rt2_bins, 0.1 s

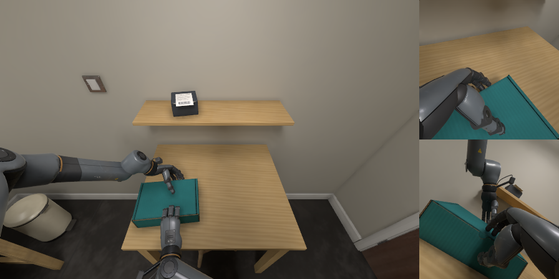R 389 160 856, 64 13 -76, 76 6 65, 49, tips 17 14 123, 27 80 124, 6 79 125, -16 80 121. L 538 154 877, -43 -51 -74, -90 18 40, 84, tips 17 3 124, 28 -97 124, 6 -97 125, -17 -96 121. Base. Head 0 42. Camera 134 0 1521, 74 0 -67, 0 -100 0

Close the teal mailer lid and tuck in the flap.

0 128 128 127 128 128 128 125 128 128 128 128 128 128 128 128 128 128 128 128 128 128 128 128 128 128 37 128 128 128 128 128 128 128 128 128 128 128 128 128 128 128 128 128
